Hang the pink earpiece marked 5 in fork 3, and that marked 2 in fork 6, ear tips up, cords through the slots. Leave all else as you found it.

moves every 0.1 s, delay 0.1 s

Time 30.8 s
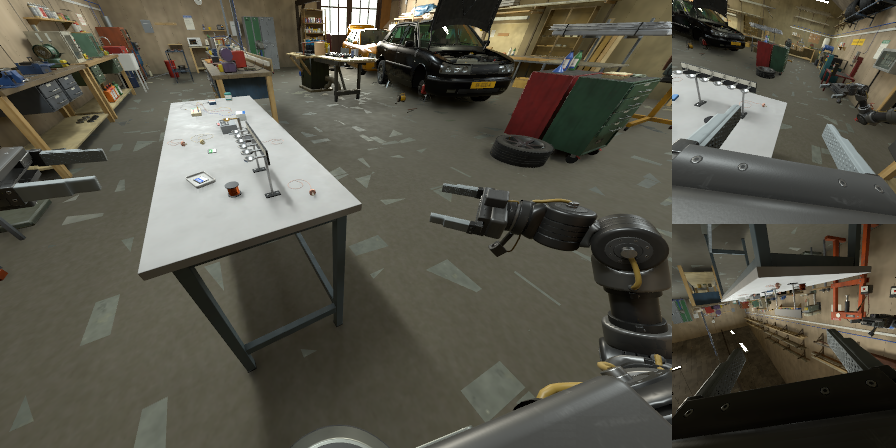C540 R555576354415510552449509414110e629613278 L401544332582515556556500417110e343572242

hold
R500498500 L500498500
R500494500e500495500 L500494500e500495500
R500489500e500489500 L500489500e500489500
R500483500e499483499 L500483499e500483499
R500479500e500478499 L500479499e500478499
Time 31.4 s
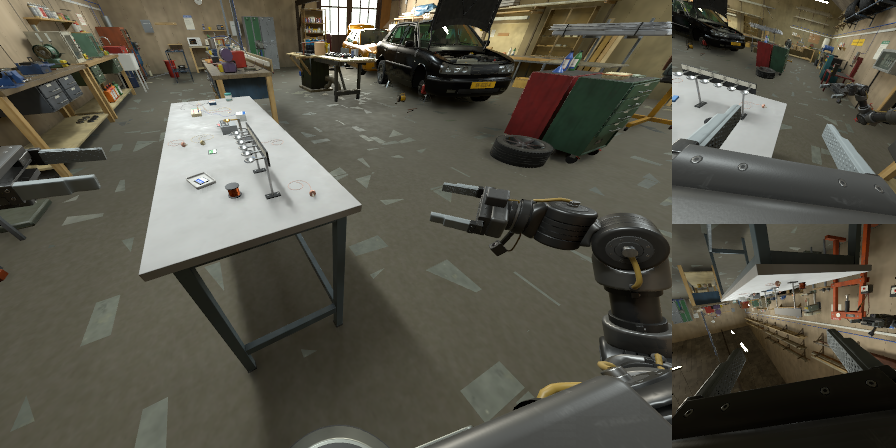C540 R555576354415510552449509414110e629613278 L401544332582515556556500417110e343572242

R500474500e501474501 L500473500e500474501
R500472499e502473502 L500471500e500473502
R500471500e502474503 L500471500e500474502
R500476500e500477501 L500476500e500477500
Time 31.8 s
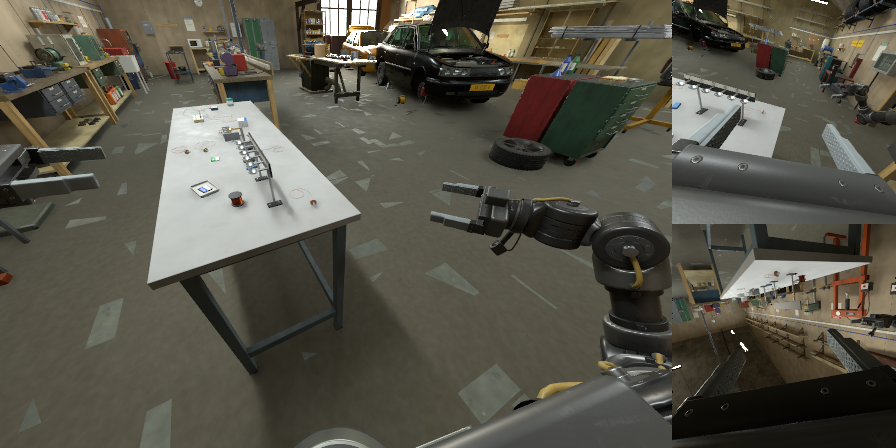C540 R555575354415510552449509414110e629612278 L401543332582515556556501417110e343571242

R500478500e500479500 L500479500e500479500
R500479500e500479499 L500480500e500479500
R500477500e500478500 L500478500e500478500
R500479500e499479499 L500479500e500478499
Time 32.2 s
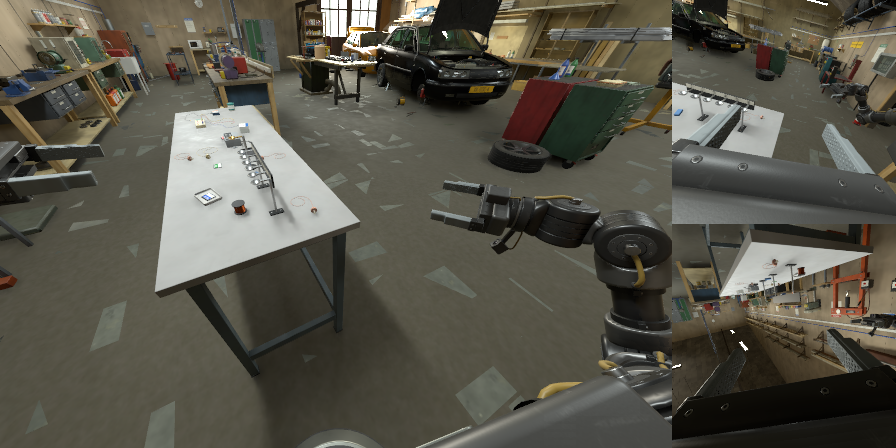C540 R555574354415510552449509414110e629612279 L401542332582515556556500417110e343571242

R500478500e500478499 L500477500e500477500
R500477500e500477500 L500477500e500477500
R500476500e500477500 L500476499e500477500
R500477500e500477500 L500477499e500477500
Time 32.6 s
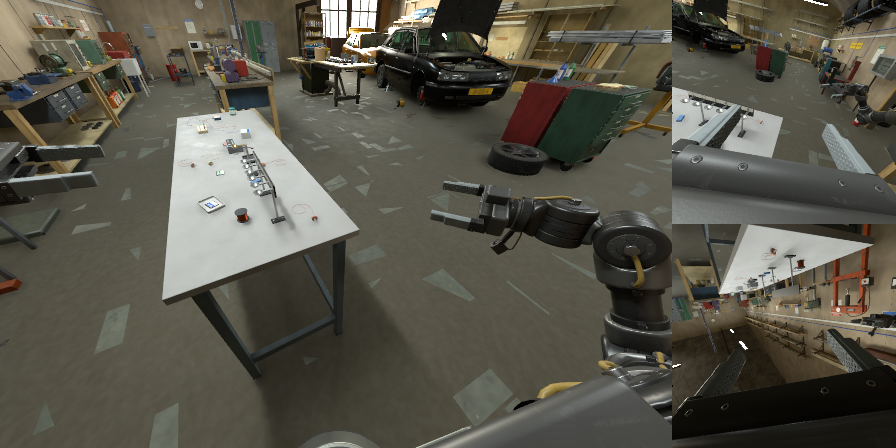C540 R555575354415510552449509414110e629612279 L401542332582515556556500417110e343571242

R500478499e500478499 L500478500e500478500
R500478499e500478499 L500479500e500478500
R501477500e500478500 L500478500e500477500
R501478500e500478500 L500478500e500478500
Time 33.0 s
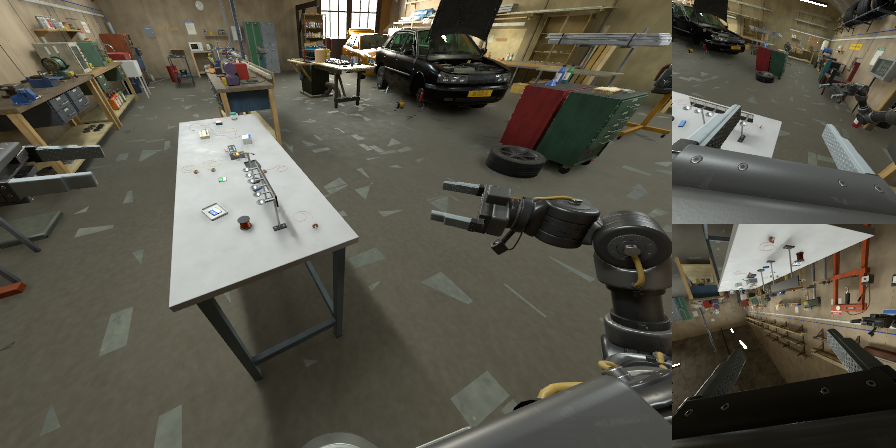C540 R555575354415510552449509414110e629612278 L401542332582515556556500417110e343571242

R500479500e500479500 L500478500e500478500
R500479500e500479500 L500478500e500479500
R500480500e499480499 L500480500e500480499
R500484500e498482497 L500484500e500482498
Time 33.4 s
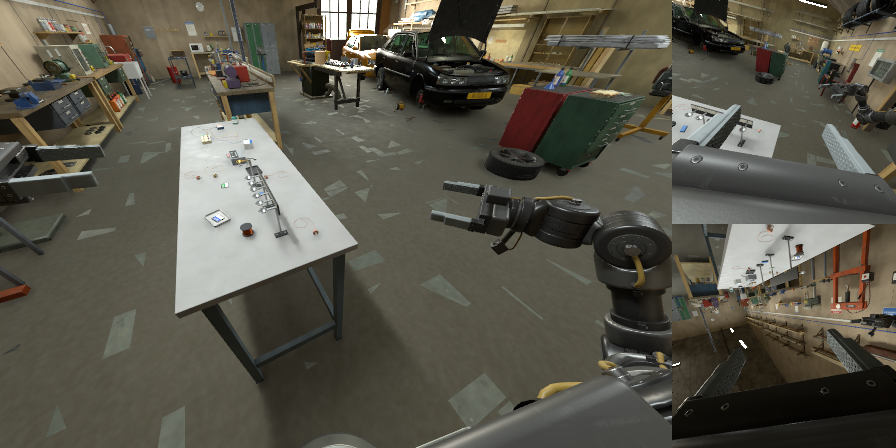C540 R555575354415510552449509414110e629612279 L401542332582515556556500417110e343571242

R500489500e498487497 L500489500e500487498
hold
hold
hold
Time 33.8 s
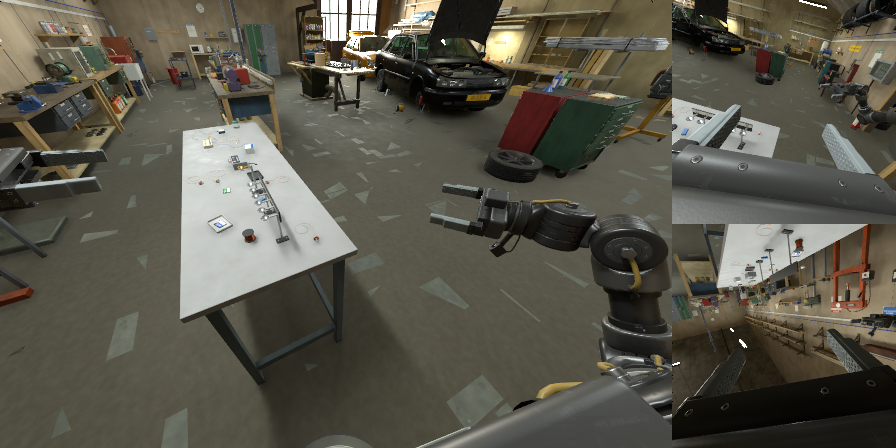C540 R556577354415510552449509414110e629613278 L401544332582515556556501417110e343572242

B500500503
B500500512
L500499499 B500500525
R498499500 L498499498 B500500539
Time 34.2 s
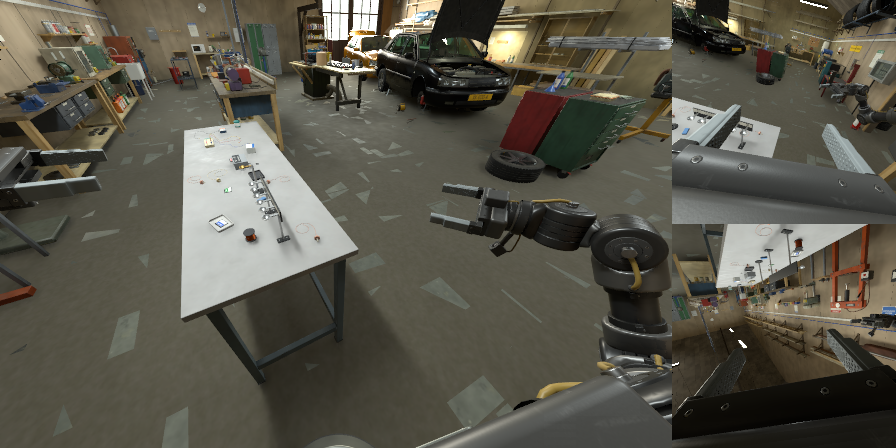C540 R555577354415510552449509414110e628613278 L401544332582515556556500417110e343572242

R497499500 B500500550
B500500561
L499500499 B500500569
R499499500 B500500574
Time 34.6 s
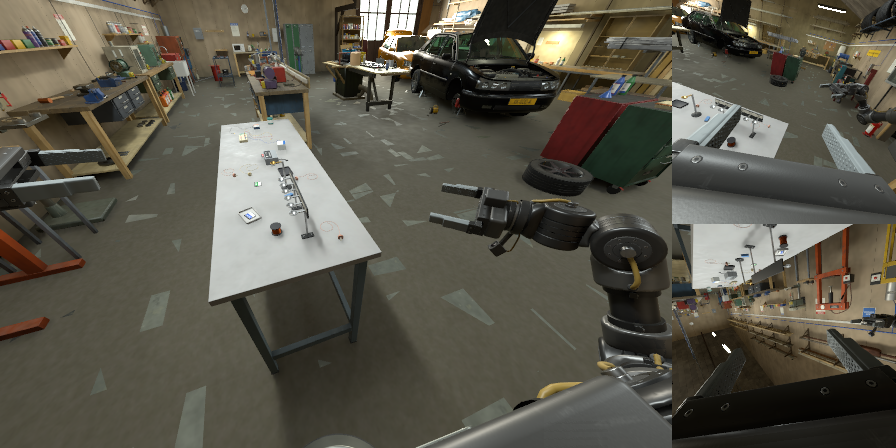C540 R555576354415510552449509414110e628613278 L401544332582515556556500417110e343572241

B500500577
L499500499 B500500578
B500500577
R500500499 B500500573
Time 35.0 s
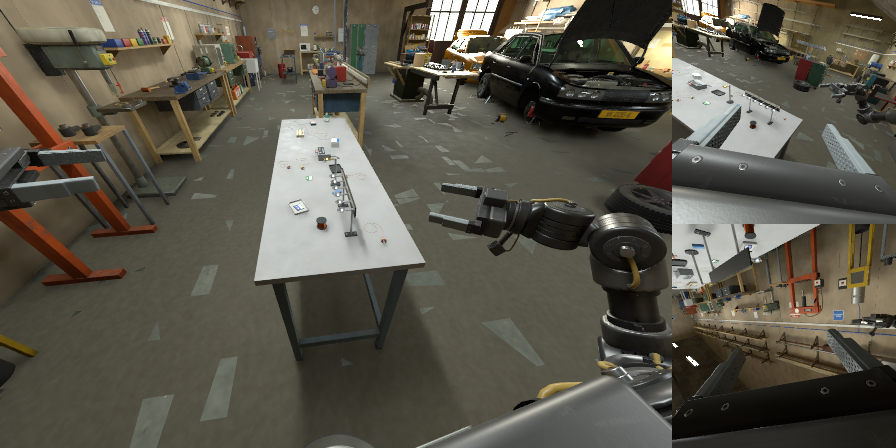C540 R555576355415510552449509414110e628613278 L400544332582515556556500417110e343572241

L501499500 B500500567
B500500559
B500500549
B500500537
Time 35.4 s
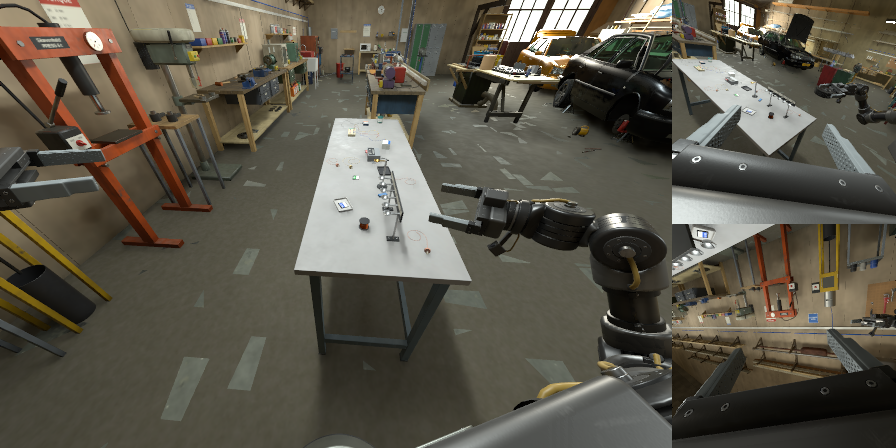C540 R555576354415510552449509414110e629613278 L400544332582515556556500417110e343572241

R502500500 L502500501 B500500524
B500500511
R503500499 L503499501
hold
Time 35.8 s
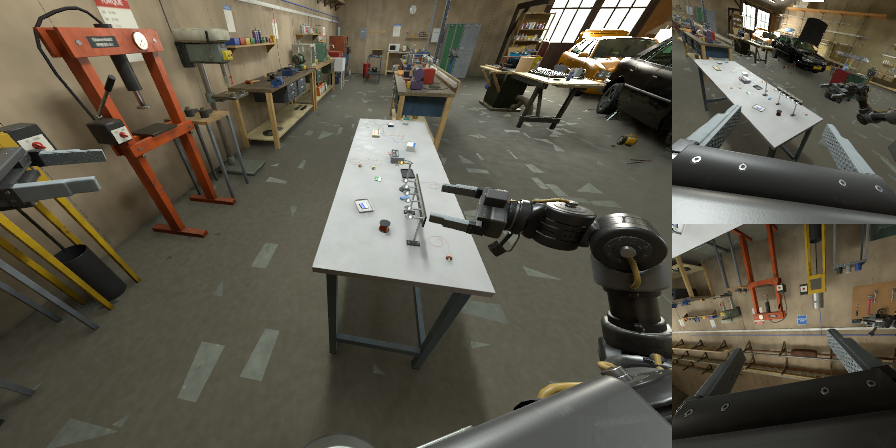C540 R555576354415510552449509414110e629613278 L401544332582515556556500417110e343572242

hold
hold
hold
R504501502497503499500
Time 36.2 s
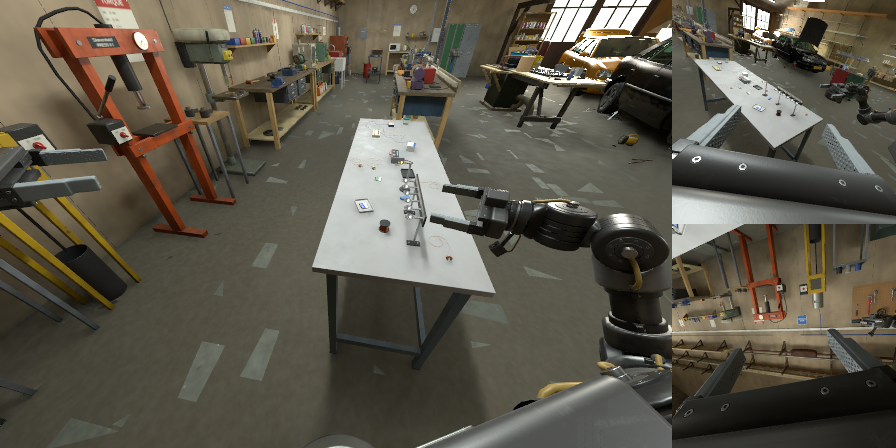C540 R555576354415510552449509414110e629613278 L401544332582515556556500417110e343572242

R509502505494506498500
R514504509490509496500
R518506511487512495500
R522511513485515495500
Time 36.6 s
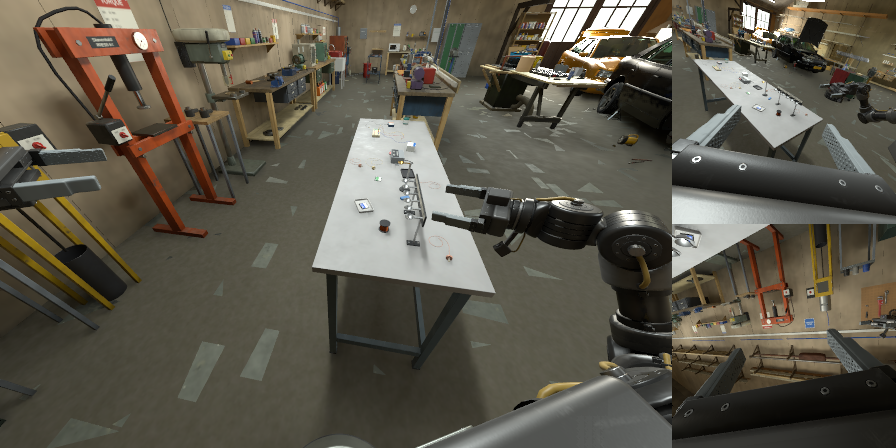C540 R558577356419516556444505418110e631610278 L401544332582515556556500417110e343572242

R526517514483518494500
R528523515483520494500
R529528515483521494500e519467495
R528533515484522495500e517469495
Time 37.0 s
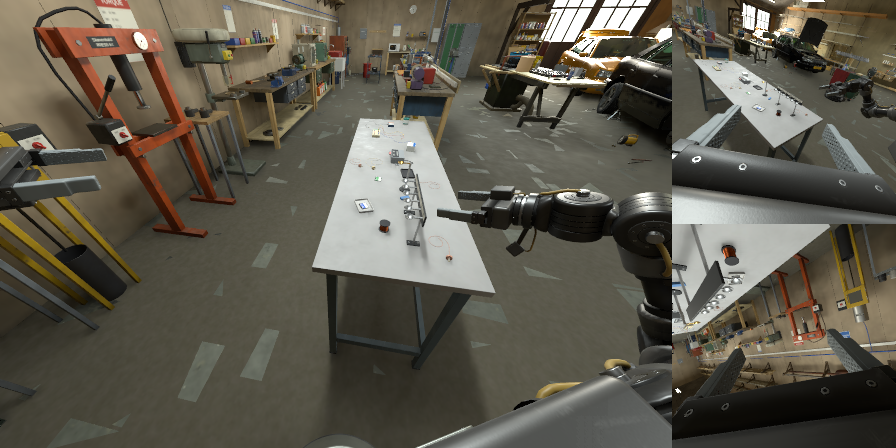C540 R568583362435536568426493433110e637600278 L401544332582515556556500417110e343572242

R528535514485522495500
R527538514486523495500
R527541514487523495460
R526543513489524495500
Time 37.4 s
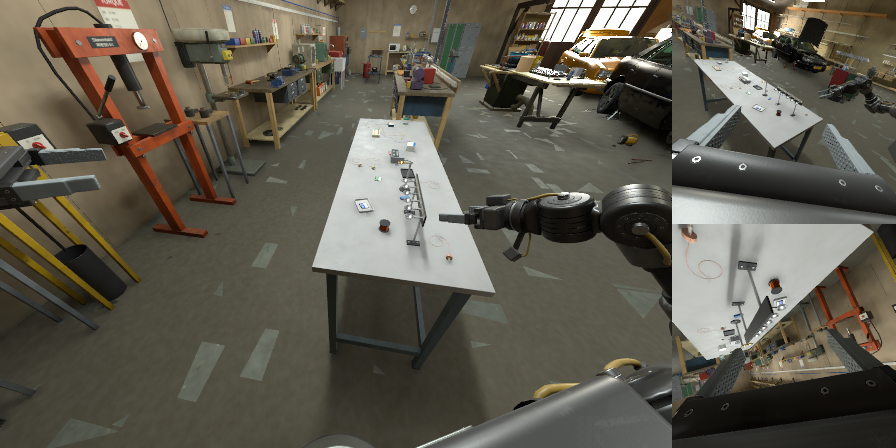C540 R579597367460554574409487461110e642589277 L401544332582515556556501417110e343572242

R524545512489524495500
R523547511490525495500e494490522
R521548511491526495500e487502528
R518548509492526495500e481510532
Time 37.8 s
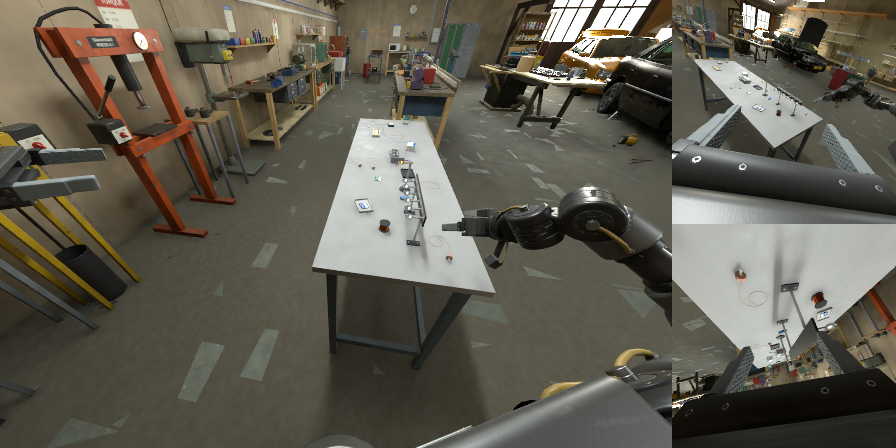C540 R589615373488567573401489494079e642584283 L401544332582515556556501417110e343572242

R514546509494525495500e476513535
R510540507495521495500e477511532
R506535505497517496500e479509527
R504527504498512497500e485505519
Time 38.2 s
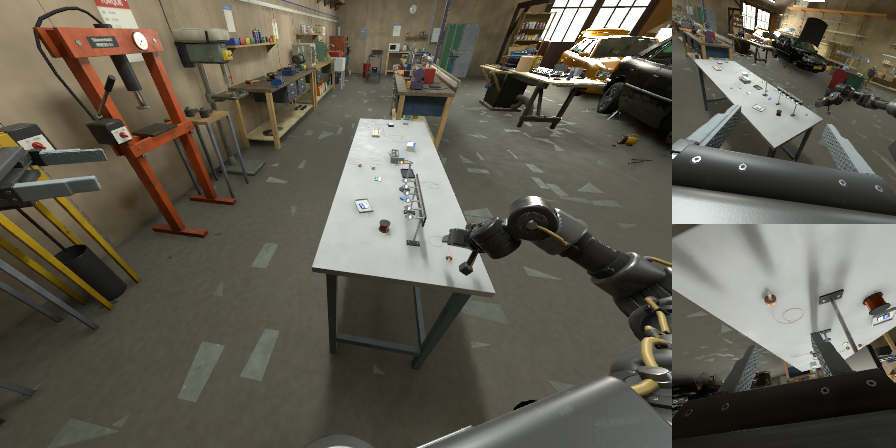C540 R596633376517573566404496528070e634588295 L401544332582515556556500417110e343572242

R502522503498507498500e491502512 L500500499
R501514502499504499500e497500506
R500509501e498499503
R501504500
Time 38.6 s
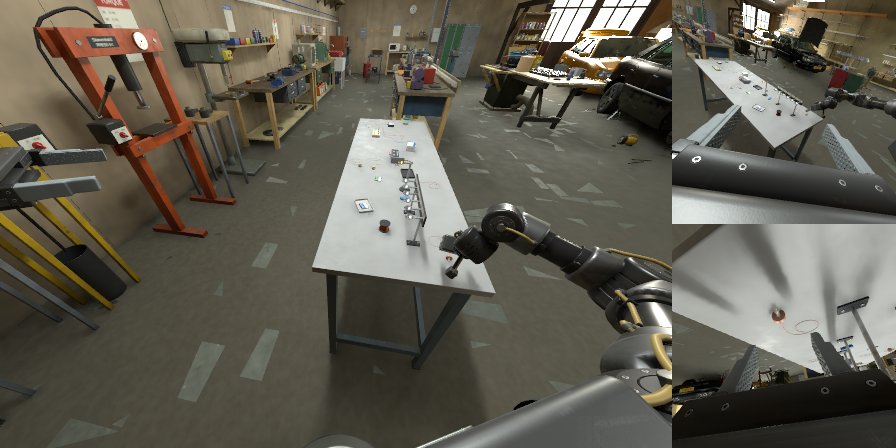C540 R597642377527574561408500540070e630589301 L401544332582515556556500417110e343572242

hold
hold
hold
hold
hold
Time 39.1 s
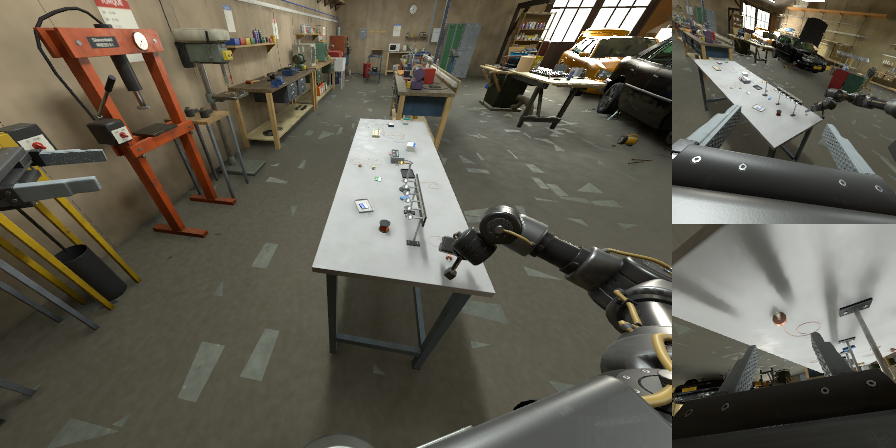C540 R597644378527574561408500540070e630588301 L401544332582515556556500417110e343572242

hold
R499500500
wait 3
R501502501
R502505501
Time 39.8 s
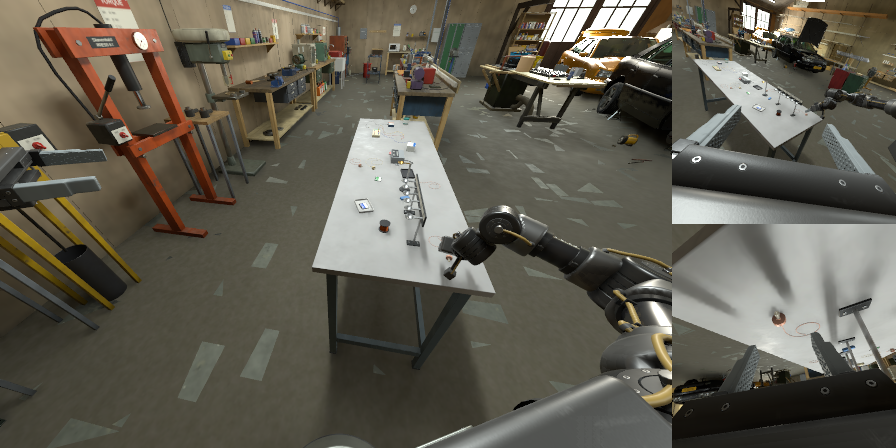C540 R597644378527574561408500540070e630589301 L401544332582515556556500417110e343572242

R503510502
R503513502
R502516502
R502518501500500500472
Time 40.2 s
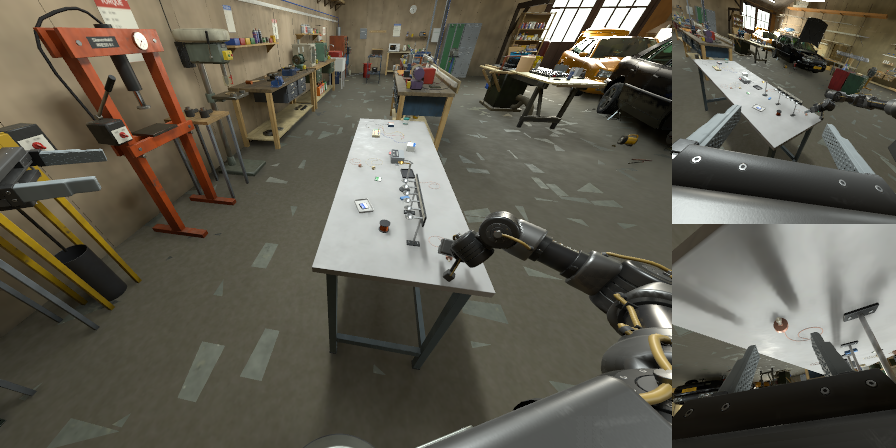C540 R598648378527574561409500540070e630590300 L401544332582515556556500417110e343572242

R501517501
R501515501
R500511501
R501508501
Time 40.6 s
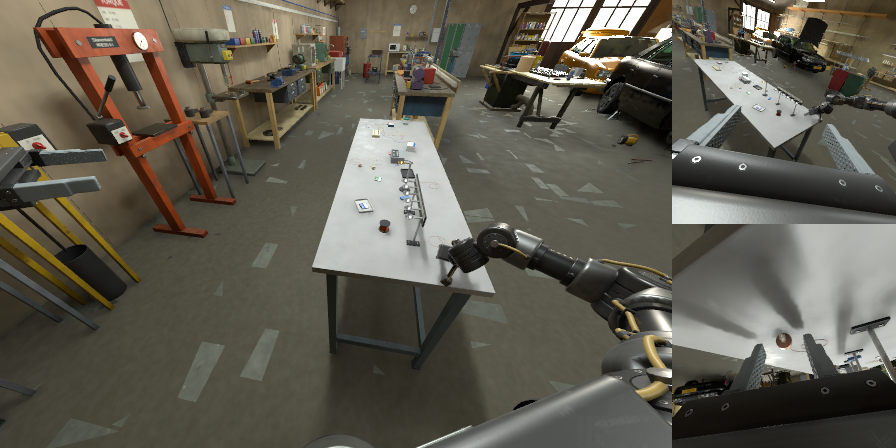C540 R598654379527574561409500541044e631592298 L401544332582515556556500417110e343572242

R500505501
R500503500
hold
hold
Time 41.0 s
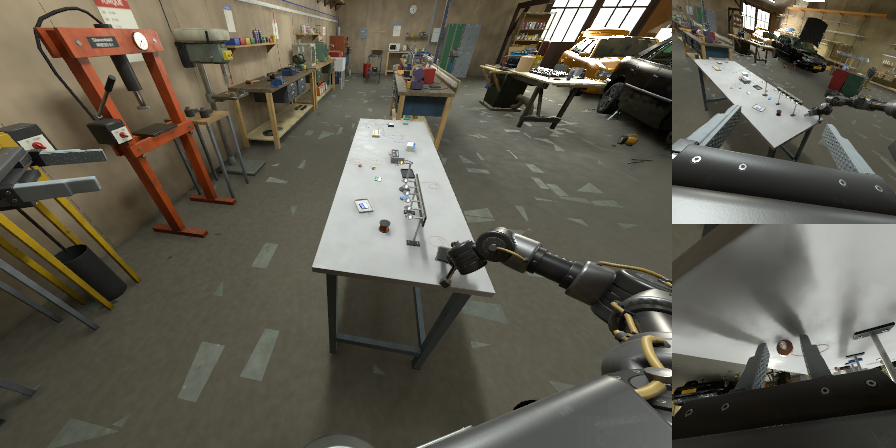C540 R598657379527574561409500540042e631593297 L401544332582515556556500417110e343572242

R500500500
hold
hold
hold
R500501501
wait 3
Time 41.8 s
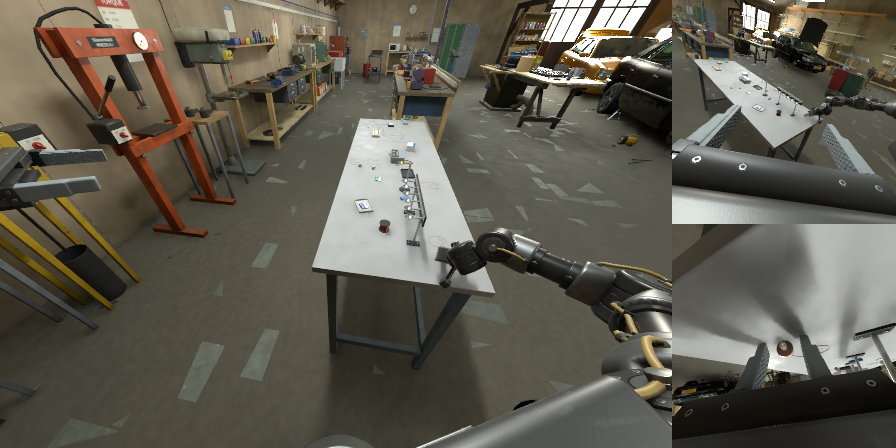C540 R598657380527574561409500540042e631593297 L401544332582515556556500417110e343572242

R500500500500500500497
hold
hold
R500500500500500500497
hold
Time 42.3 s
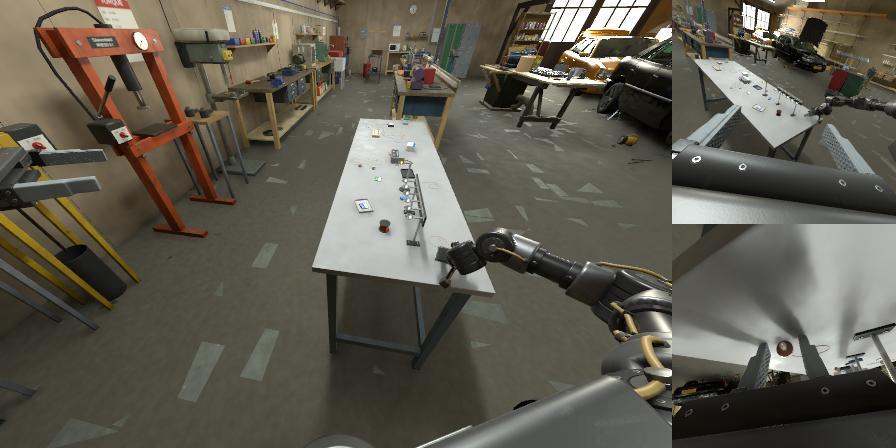C540 R598657380527574561409500540036e631593297 L401544332582515556556500417110e343572242

R500500500500500500497
hold
R500500500500500500497
hold
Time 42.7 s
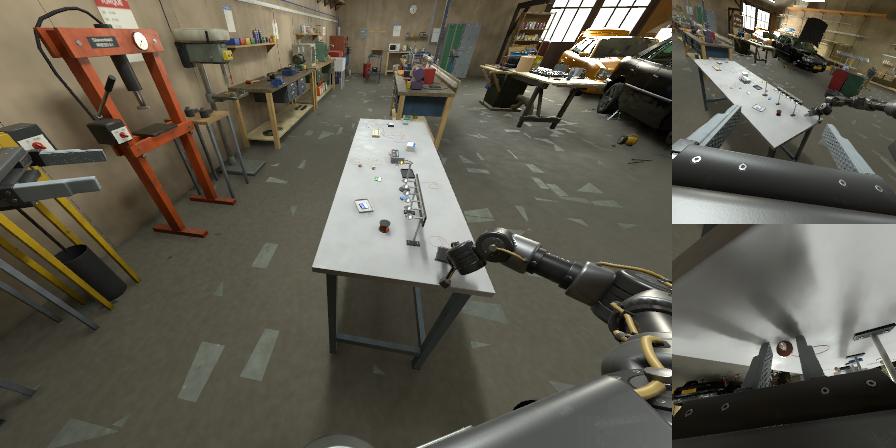C540 R598657380527574561409500540030e631593297 L401544332582515556556500417110e343572242

R500500500500500500497
hold
R500500500500500500497
hold
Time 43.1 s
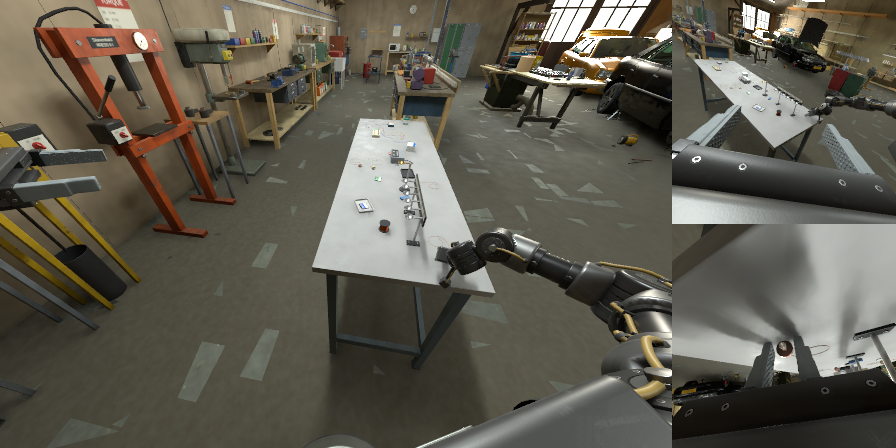C540 R598657380527574561409500540024e631593297 L401544332582515556556500417110e343572242

R500500500500500500497
hold
R500500500500500500497
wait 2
R500495499
R499488499501501502500
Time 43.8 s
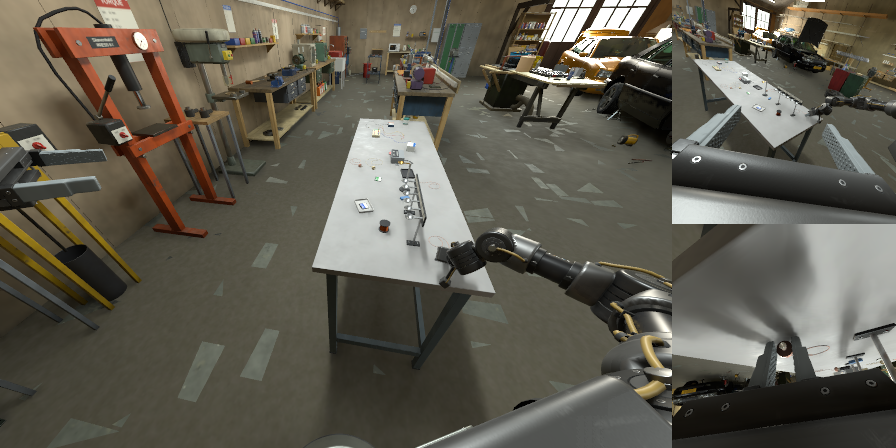C540 R598657380527574561409500540021e631593297 L401544332582515556556500417110e343572242

R497478498502502505497
R494472496502504508500
R491467495503506513500
R489464495504508518500
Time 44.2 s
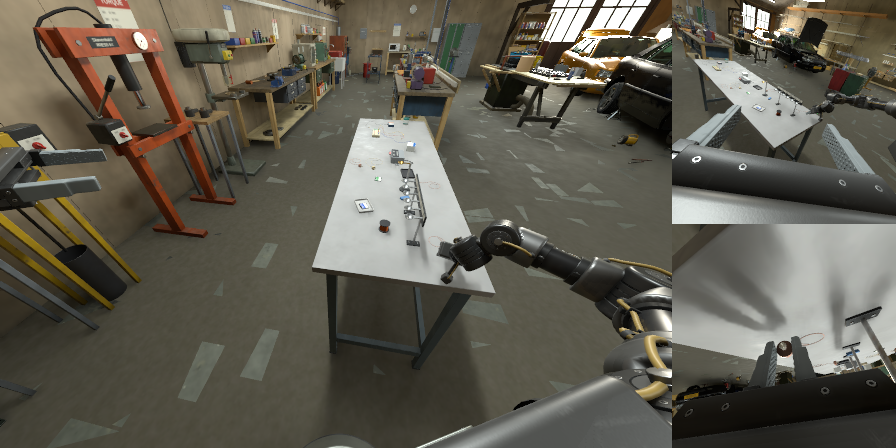C540 R597650379524575562410494543021e632590298 L401544332582515556556500417110e343572242

R487462494505510523500
R484462493504511525500
R481461493503511526500
R479461493502511526500
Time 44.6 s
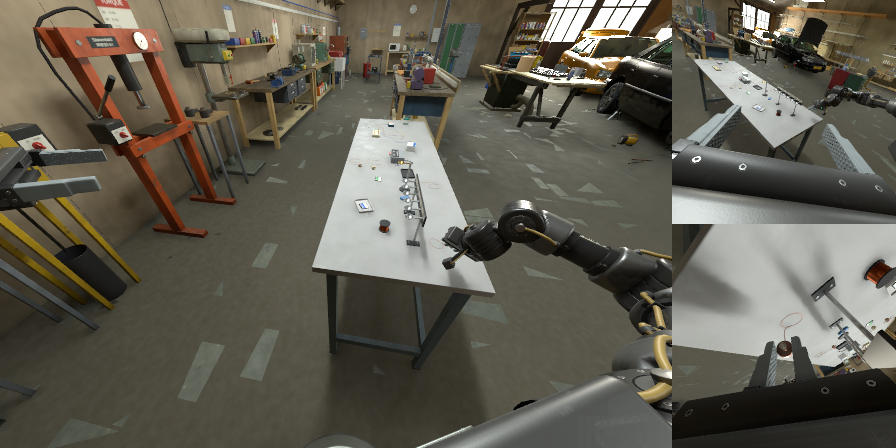C540 R592635376511575565422466552021e635583296 L401544332582515556556500417110e343572242

R476462492502511526500e507476498
R475463492501510525500
R473463491499510526500
R473464491498510526500e503482500
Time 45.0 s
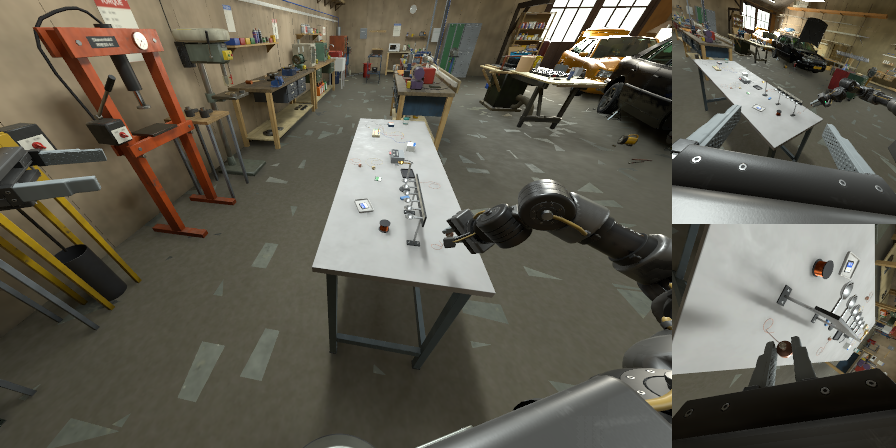C540 R583620373494574567447441561021e638575295 L401544332582515556556500417110e343572242

R472465492497510526500e502483501
R471465492496510526500
R468466491495509526500 L500500500
R468468491494509526500e498489505
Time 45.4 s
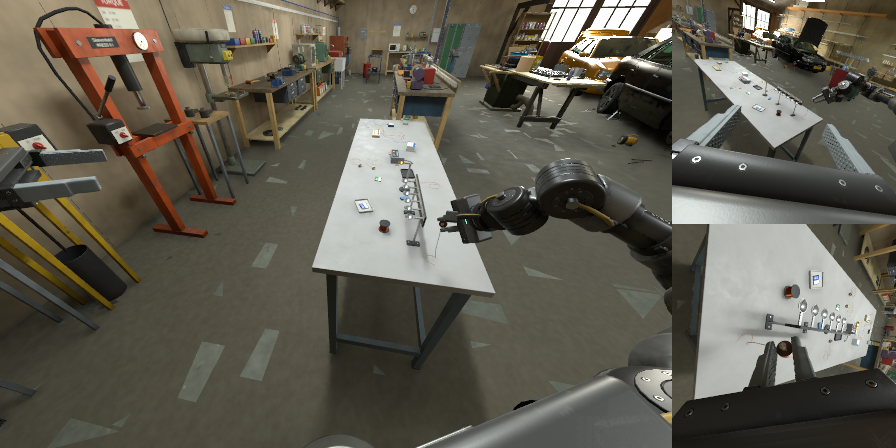C540 R572606370478572566479430569021e639570296 L401544332582515556556500417110e343572242

R468469491493509526500
R470470491492509526500
R468471491492508525500
R469473491491508525500
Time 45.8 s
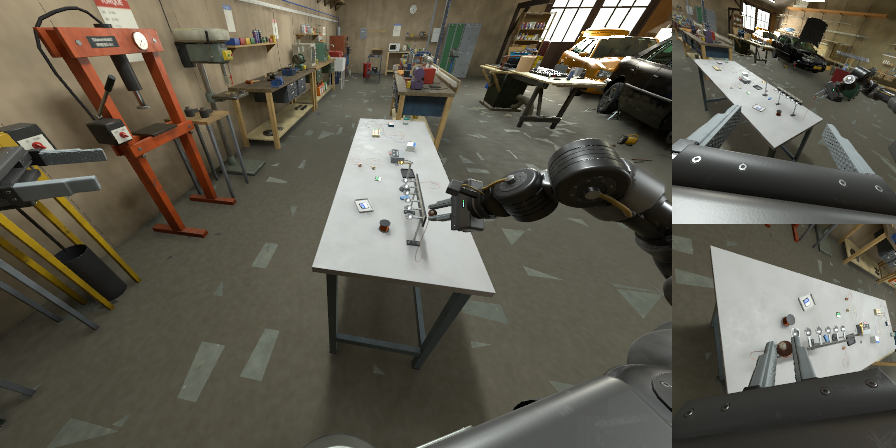C540 R560593366461567564513435575021e638566298 L401544332582515556556500417110e343572242

R469475491489507525500
R470477492488507525500
R470479492488506524500
R471481492487506524500
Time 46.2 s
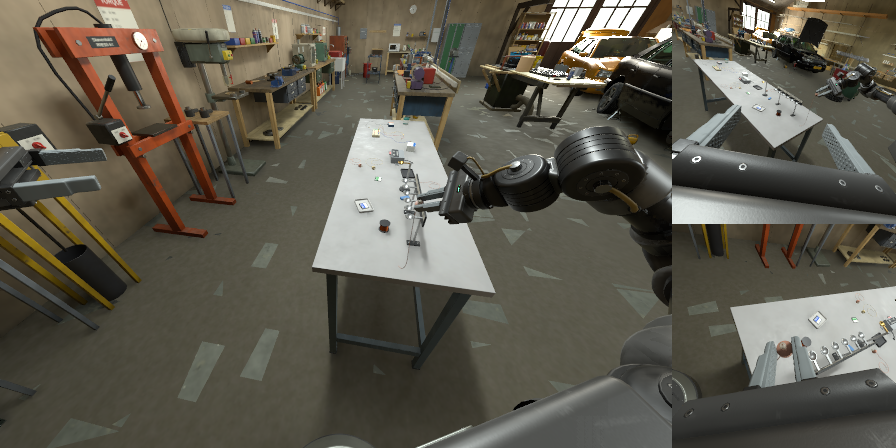C540 R547583363446559560540456580021e636566301 L401544332582515556556500417110e343572242

R474484493487505522500
R478488494488504519500
R483491495490503515500
R487493496492502512500
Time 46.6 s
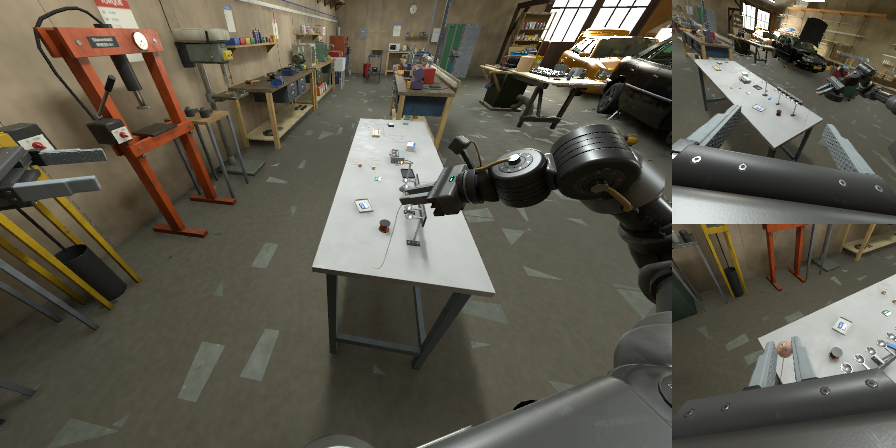C540 R537577360434552555556484582021e634568304 L401544332582515556556500417110e343572242

R491495498495501509500
R495498498497501506500
R497499499
hold
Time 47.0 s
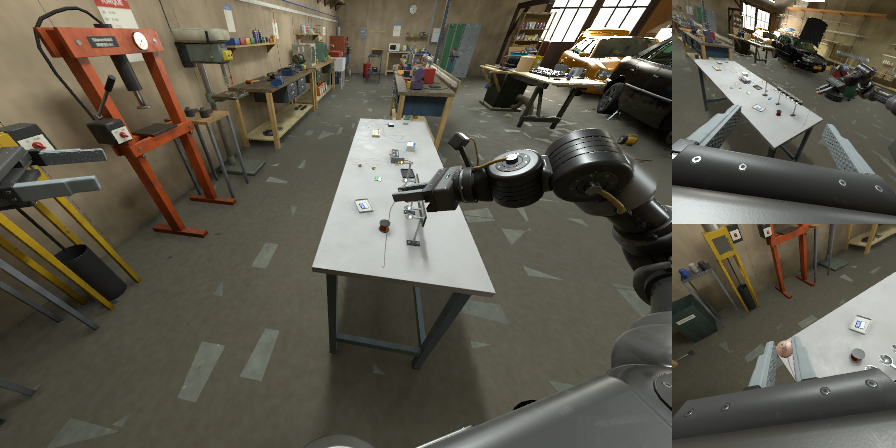C540 R533575359429547552559499581021e633570304 L401544332582515556556500417110e343572242

hold
hold
hold
hold
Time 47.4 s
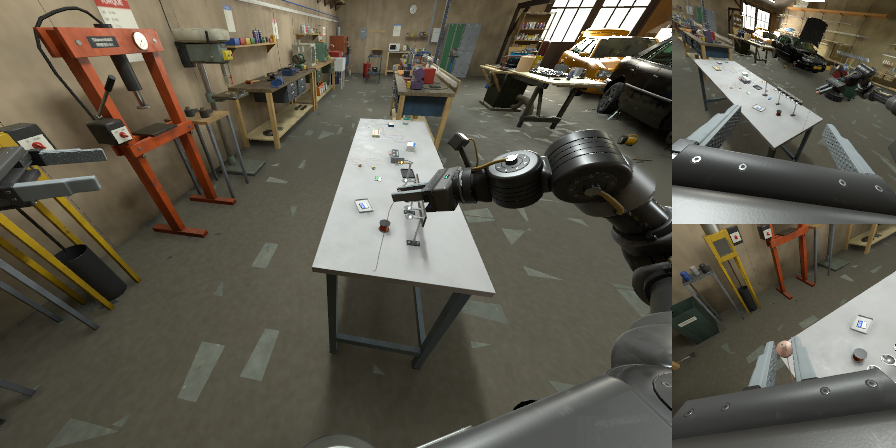C540 R532575359429547552559499581021e633570304 L401544332582515556556500417110e343572242

hold
hold
hold
hold
